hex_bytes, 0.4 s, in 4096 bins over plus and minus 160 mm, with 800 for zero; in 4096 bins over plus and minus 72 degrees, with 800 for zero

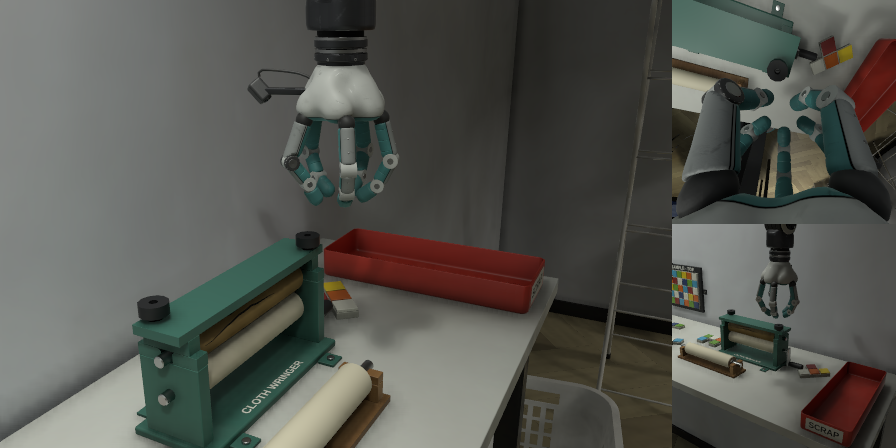R 6 203 735, 1 100 0, 91 -1 41, 39, tips 0 -33 144, 24 -7 143, 15 20 143, -15 20 143, -24 -8 143. Camera 409, 0 32 95, 100 0 0

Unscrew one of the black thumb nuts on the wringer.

89466B82D8037F9C71AAF80080D7FA8098007F980D8047F97F37F77F97F27FE7F8
